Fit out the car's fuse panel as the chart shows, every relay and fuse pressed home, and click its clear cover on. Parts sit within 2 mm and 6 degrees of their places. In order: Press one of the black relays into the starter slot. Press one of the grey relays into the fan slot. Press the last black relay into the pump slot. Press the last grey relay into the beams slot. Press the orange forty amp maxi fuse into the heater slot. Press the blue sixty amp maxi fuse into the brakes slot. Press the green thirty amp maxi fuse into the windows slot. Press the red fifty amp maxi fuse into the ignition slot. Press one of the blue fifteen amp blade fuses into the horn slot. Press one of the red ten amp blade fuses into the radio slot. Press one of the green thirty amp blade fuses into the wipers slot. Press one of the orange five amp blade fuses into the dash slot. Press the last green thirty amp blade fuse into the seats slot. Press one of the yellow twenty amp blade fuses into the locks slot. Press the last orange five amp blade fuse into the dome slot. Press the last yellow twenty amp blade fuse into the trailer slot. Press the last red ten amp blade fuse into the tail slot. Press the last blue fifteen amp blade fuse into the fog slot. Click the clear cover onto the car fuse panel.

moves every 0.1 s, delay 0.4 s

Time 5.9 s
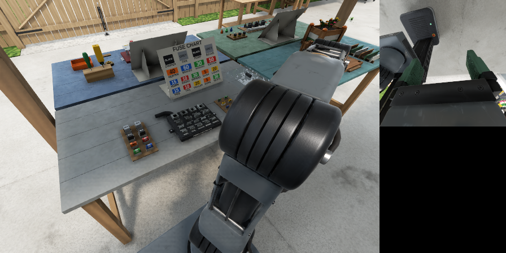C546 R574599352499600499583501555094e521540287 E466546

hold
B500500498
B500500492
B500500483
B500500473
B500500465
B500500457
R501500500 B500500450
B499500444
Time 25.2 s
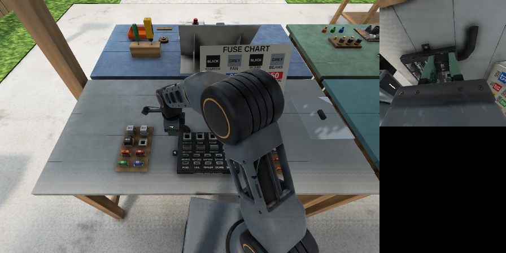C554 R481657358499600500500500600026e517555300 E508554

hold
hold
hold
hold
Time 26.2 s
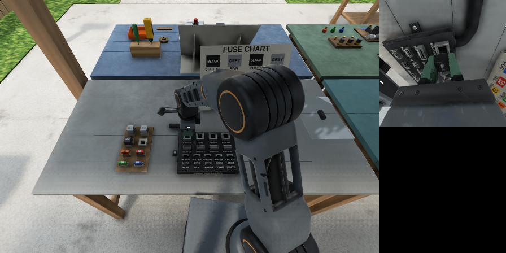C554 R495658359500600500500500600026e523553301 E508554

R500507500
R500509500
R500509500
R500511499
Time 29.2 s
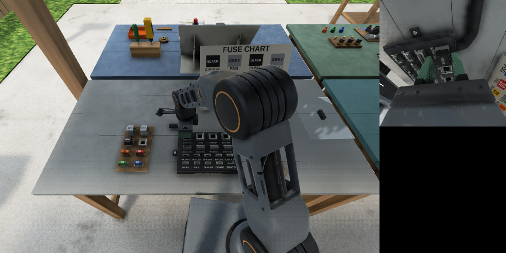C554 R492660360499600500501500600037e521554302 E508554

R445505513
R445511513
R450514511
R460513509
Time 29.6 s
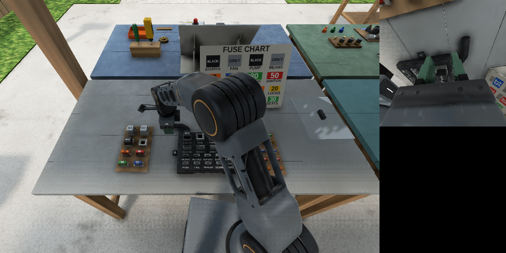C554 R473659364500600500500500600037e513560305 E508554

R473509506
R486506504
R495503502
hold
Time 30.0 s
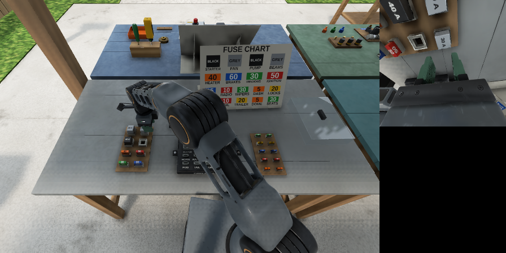C554 R452664369500600500500500600037e501574310 E508554

hold
hold
R500500500
hold
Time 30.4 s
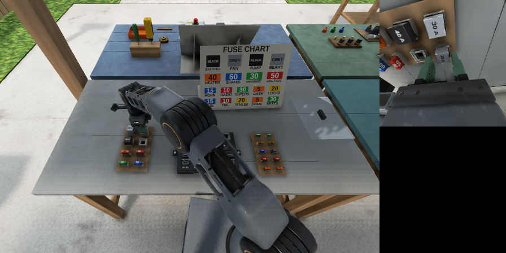C554 R446666371500600500500500600037e497582312 E508554

hold
R500506500
R500513500
R500515500
R500512500
R500507500
R500503500
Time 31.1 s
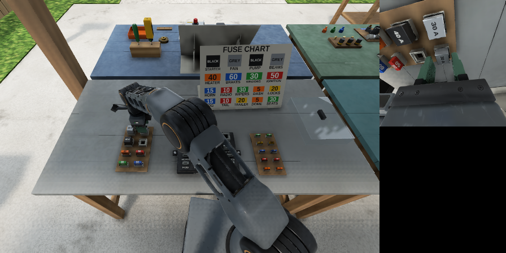C554 R446668371500600500500500600037e497582312 E508554

hold
R500501500500500500462
hold
R500500500
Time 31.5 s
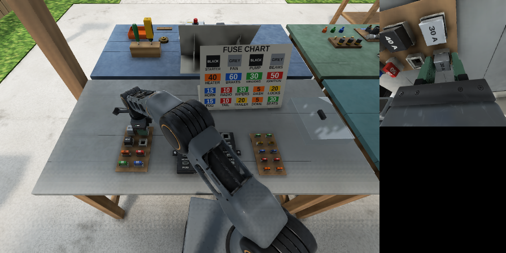C554 R446672371500600500500500600037e496585313 E508554

hold
hold
hold
hold
hold
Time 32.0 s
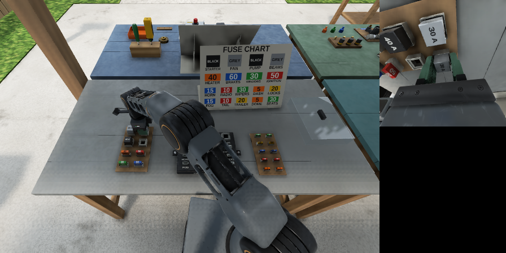C554 R446672371500600500500500600028e496585313 E508554

R500494500
R501488500
R503479499
R508473498
R518470497
R528471495
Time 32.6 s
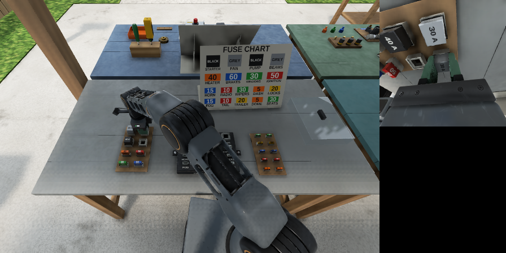C554 R446671371500600500500500600026e496585313 E508554

R538475493
R545482492
R548491492
R549497492
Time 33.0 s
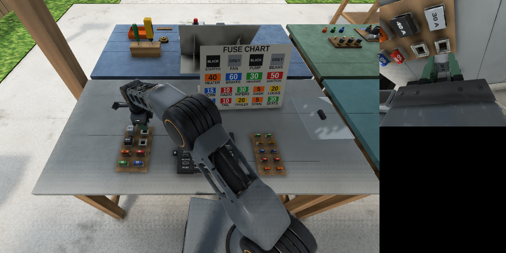C554 R450661370500600500500500600026e499576310 E508554

R549499491
R548500491
R548500491
R548500492
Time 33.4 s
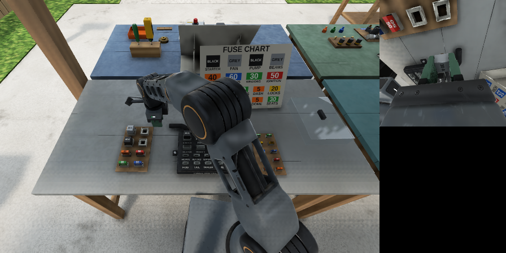C554 R465654367499600500500500600026e510563306 E508554

R547501492
R544503492
R534508494
R523513496
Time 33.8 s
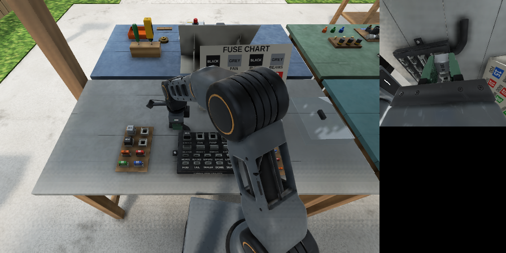C554 R488653363499600500500500600026e520554301 E508554

R512514498500499499500
R505512499
R501508500
R500504500
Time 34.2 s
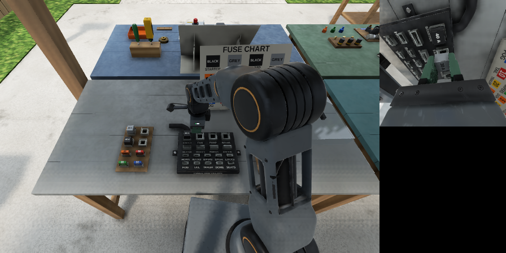C554 R505655360499600500501500600026e528550299 E508554

hold
hold
hold
hold
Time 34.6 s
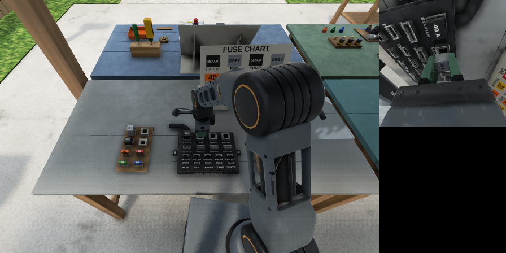C554 R509660359500600500500500600026e528552301 E508554

hold
R499502501
R499505501500501500500
R500507500
R500508500
R500509500
R500509500
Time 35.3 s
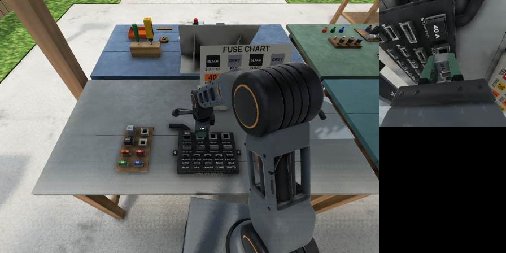C554 R509660359500600500500500600026e528552301 E508554

R500511500
R500514500
R500517499
R500520499
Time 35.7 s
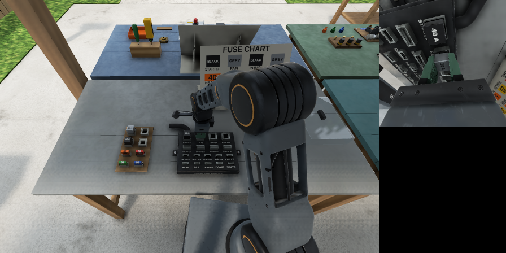C554 R508664359500600500501500600026e528553303 E508554

hold
R500514499
R500507500
R500500500
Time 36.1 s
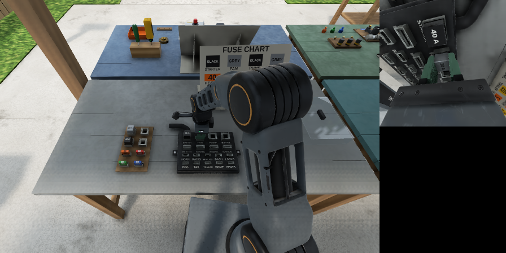C554 R508665360500600501501499600026e527554305 E508554

R500498500
hold
hold
R500498500500500500511
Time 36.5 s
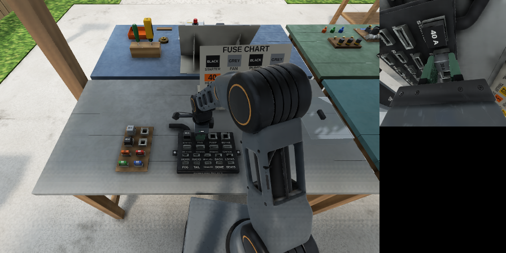C554 R508665360500600500501500600026e527554304 E508554

hold
hold
hold
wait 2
R500498499
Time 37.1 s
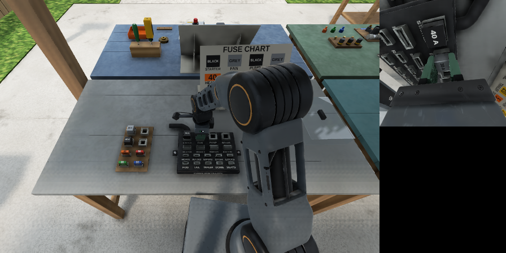C554 R509665359500600500501500600026e527554304 E508554

R500494499
R499490500
R498486500
R492487500
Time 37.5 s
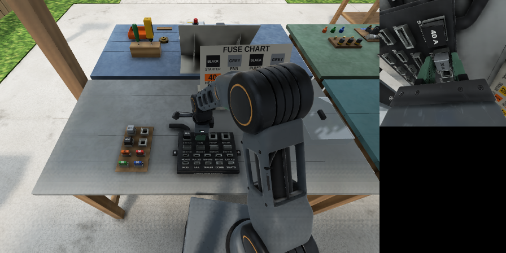C554 R509665359500600500501500600037e527554304 E508554

R483492499
R471497499
R460499498
R452499498
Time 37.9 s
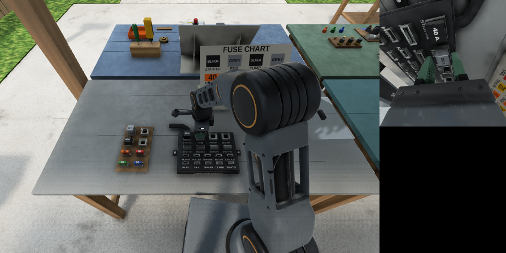C554 R508660359500600500501500600037e528552301 E508554

R449500497
R448500497
R449501498
R449501498
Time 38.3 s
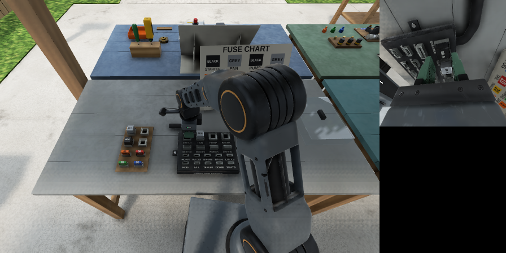C554 R494659359500600500501500600037e523553301 E508554

R449500497
R448500497
R448502498
R449506498
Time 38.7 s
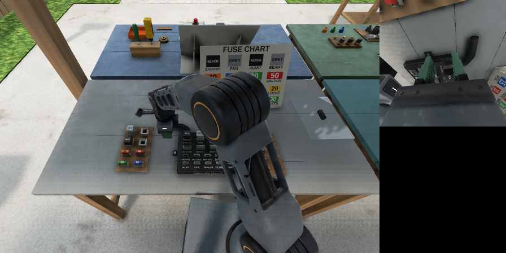C554 R472659358501600500501500600037e513558302 E508554

R450511498
R455514498
R463514498
R475510499
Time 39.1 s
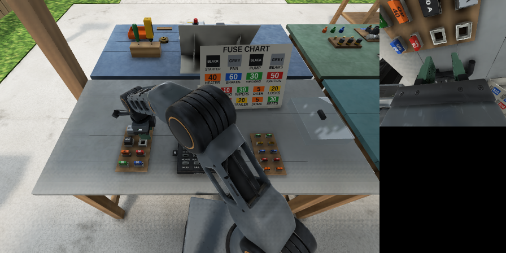C554 R453659357501600500501500600037e502566303 E508554

R487506499
hold
hold
R500500501
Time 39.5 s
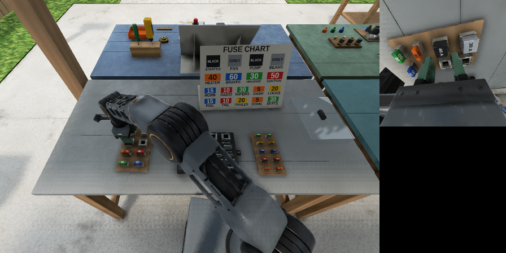C554 R433665356501600500501500600037e491579304 E508554

hold
hold
hold
R500506500
R500513500
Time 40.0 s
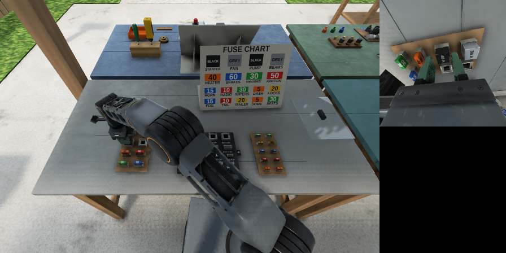C554 R431666356500600500501500600037e489582305 E508554

R500515501
R501512500
R501507500
R500504500
hold
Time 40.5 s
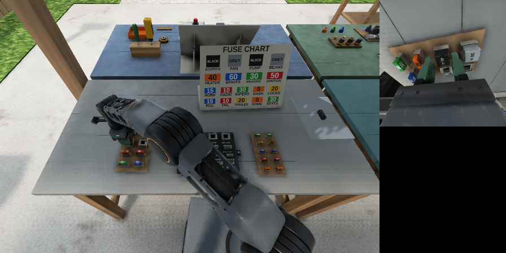C554 R431668356500600500501500600037e489583305 E508554

R500501500
R500500500500500500462
hold
hold
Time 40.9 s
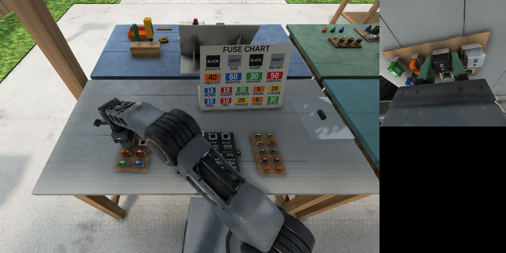C554 R431672356500600500501500600037e488585306 E508554

hold
hold
hold
hold
hold
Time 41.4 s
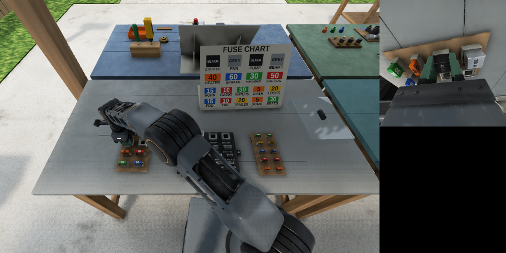C554 R431672356500600500501500600029e488585306 E508554

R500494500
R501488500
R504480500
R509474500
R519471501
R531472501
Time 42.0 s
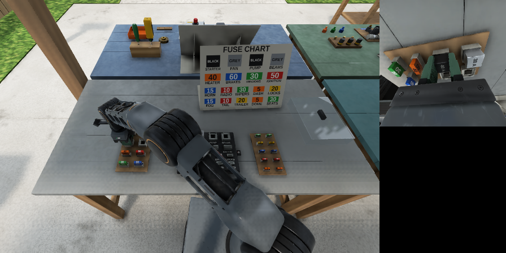C554 R431672356500600500500500600027e488585306 E508554

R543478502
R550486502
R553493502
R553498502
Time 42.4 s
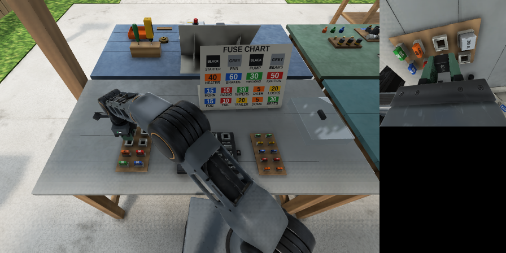C554 R437660356500600500500500600027e492577304 E508554

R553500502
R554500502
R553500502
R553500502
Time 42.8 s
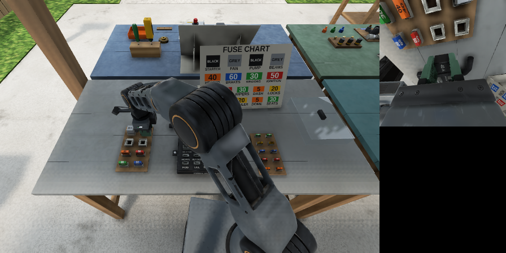C554 R457655357500600500500500600028e504563302 E508554

R553500502
R553499502
R554499502
R554500502
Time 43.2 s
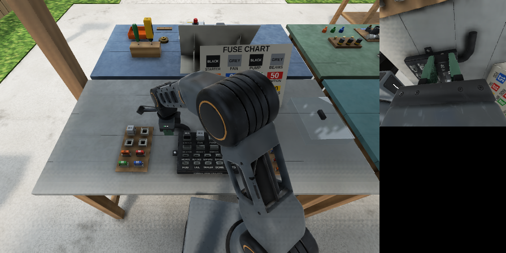C554 R480655358500600500501500600026e515556300 E508554

R551501502
R547501502
R537504502
R527508501
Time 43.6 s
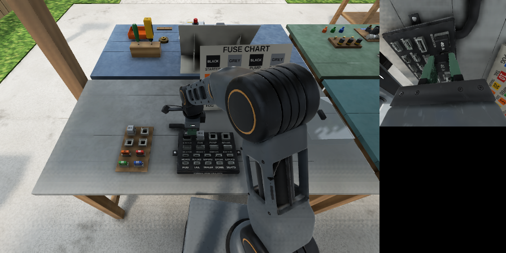C554 R502655358499600500501500600026e526551298 E508554

R514511501
R505510500
R500506500
R500503500
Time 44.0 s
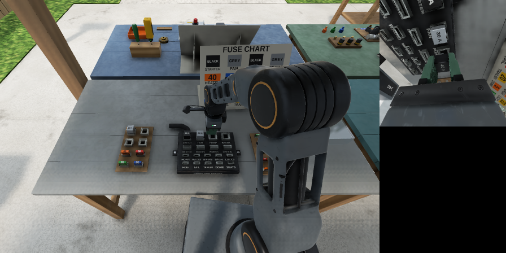C554 R520656359499600500501500600026e533549298 E508554

hold
hold
hold
R500500500
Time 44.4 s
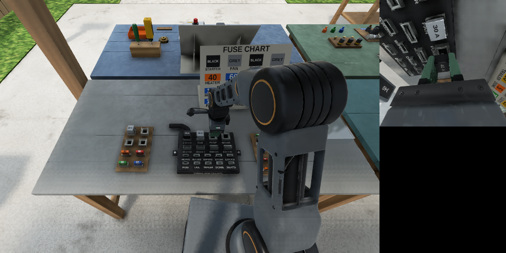C554 R523660359500600500501500600026e535550300 E508554

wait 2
R500504500
R500507500
R500509501
R500508500
R500509500
R500509500
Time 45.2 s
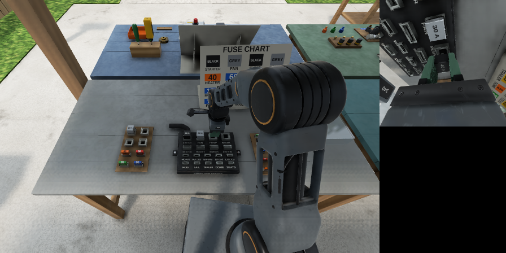C554 R523660359500600500501500600026e534550301 E508554

R501511500
R501514500
R501517500
R501520499
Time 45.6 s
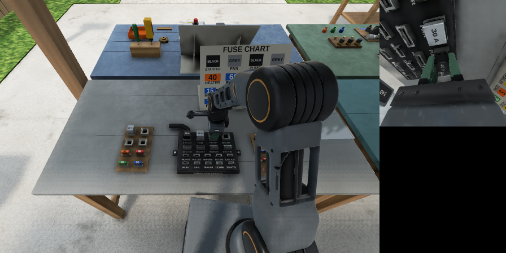C554 R522664359499600500501500600026e534552303 E508554

hold
R501513499
R501506500
R501500500
